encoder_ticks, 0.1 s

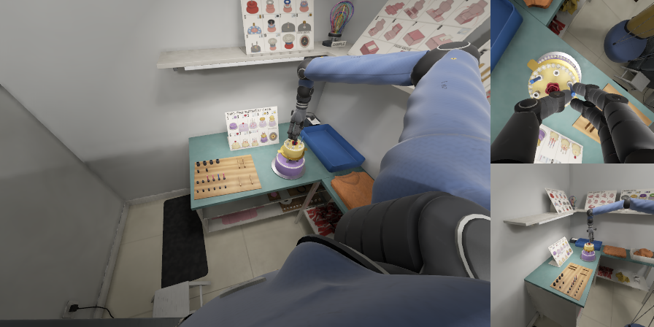R joints 111 68 -125 86 -81 15 -3, 673 -680 303, -12 8 -99, -31 94 12, 0, tips 0 -11 176, 15 10 178, -15 7 177. Torso joints 914. Base. Camera 126 -50 909, 60 -32 -73, -48 -88 0
3311,2826,628,3031,1127,2215,2013,0,0,-11,176,15,10,178,-15,7,177,914,0,0,2048

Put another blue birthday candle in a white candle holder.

3308,2825,628,3033,1131,2210,2016,0,0,-7,175,15,6,177,-15,7,177,914,0,0,2048
